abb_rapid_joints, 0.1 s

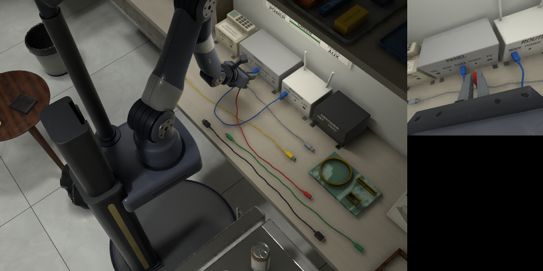R joints -18 48 120 15 -39 -3, 506 111 98, 77 8 -64, 11 -99 0, 11. Torso joints 536. Camera -165 -816 1418, 24 51 -83, 84 -54 -9
MoveAbsJ [-18.4,48.2,120.3,14.8,-39.3,-3.5], vmax, fine, tool0;
g_MoveTo 10.6;
Set_torso [535.6];

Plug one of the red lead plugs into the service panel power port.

MoveAbsJ [-18.0,49.4,117.6,16.6,-37.9,-4.5], vmax, fine, tool0;
g_MoveTo 0.0;
